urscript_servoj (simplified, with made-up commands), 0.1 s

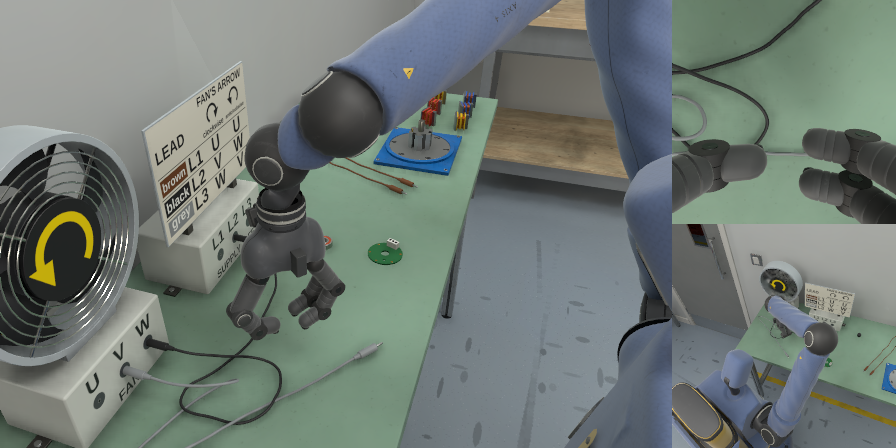R joints 154 8 -117 114 -45 50 -47, 534 127 943, 2 1 -100, -36 -93 -2, 22, tips 0 -23 159, 15 22 160, -15 22 160. Torso joints 322. Base. Camera 121 551 1517, 50 -65 -57, -80 -60 -1
servoj([2.6939, 0.1332, -2.0459, 1.9838, -0.7814, 0.8759, -0.8220])
rq_move(218)
set_thumb([0.000, -0.023, 0.159])
set_index([0.015, 0.022, 0.160])
set_middle([-0.015, 0.022, 0.160])
set_torso([0.322])
set_base([0.000, 0.000, 0.0000])

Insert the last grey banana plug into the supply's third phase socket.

servoj([2.6943, 0.1777, -2.0280, 2.0322, -0.8017, 0.8733, -1.1335])
set_thumb([0.000, -0.024, 0.159])
